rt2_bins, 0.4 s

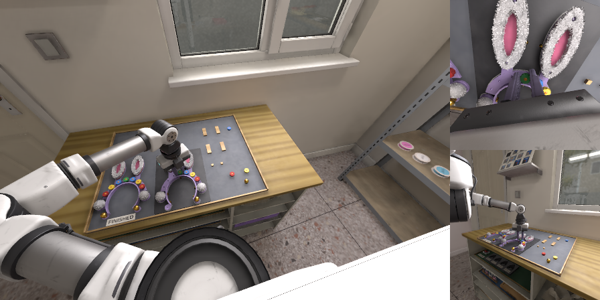R 657 66 28, 0 0 -100, 43 -90 0, 19. Base. Camera 245 -21 596, 63 -17 -75, -26 -96 0

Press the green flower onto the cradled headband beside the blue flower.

0 128 127 129 128 128 128 175 128 128 128
